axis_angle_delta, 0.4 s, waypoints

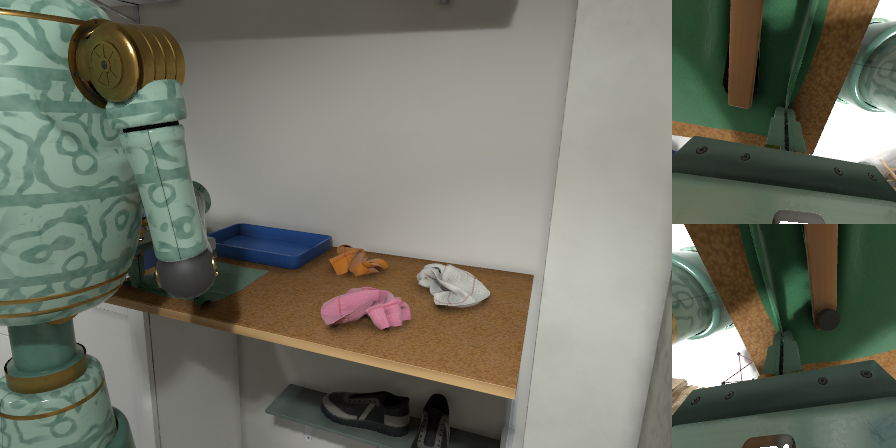R 294 -78 13, 0 1 -100, 100 0 0, 2. L 294 91 13, 0 -1 -100, -100 1 0, 2. Base. Camera -486 -799 440, 87 42 -25, 43 -90 1

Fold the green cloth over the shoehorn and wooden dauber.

right position: 0.2 0.0 0.6; rotation: -0.03 1.00 0.00 1.6; gripper: 0.3
left position: 0.2 0.1 0.6; rotation: 0.22 0.98 0.00 1.8; gripper: 0.3
base: 0.0 0.0 0.0
